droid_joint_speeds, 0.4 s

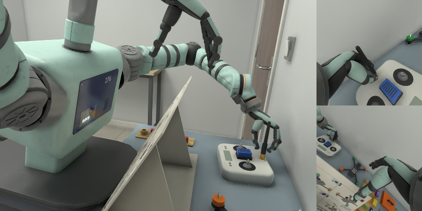R joints 148 74 -78 127 -105 112 -131, 357 -112 357, -8 0 -100, 100 0 -8, 81, tips 13 -10 103, 18 89 104, 3 90 105. L joints 85 77 -79 111 80 -44 78, 567 184 73, -5 -37 -93, -99 11 1, 21, tips 13 -23 104, 20 -56 106, 5 -56 105. Torso joints 164. Base. Camera 428 -504 402, -25 91 -32, 96 28 4

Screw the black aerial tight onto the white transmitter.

[-0.02, 0.00, 0.00, 0.02, 0.00, -0.02, 0.02, 0.00, 0.000, 0.000, 0.000, 0.000, 0.000, 0.000, 0.000, 0.000, 0.000, 0.14, -0.35, -0.07, 0.31, -0.36, -1.72, 2.76, 0.88, 0.000, -0.011, 0.000, 0.000, 0.018, -0.002, 0.000, 0.015, 0.000, 0.005, 0.000, 0.000, 0.000]
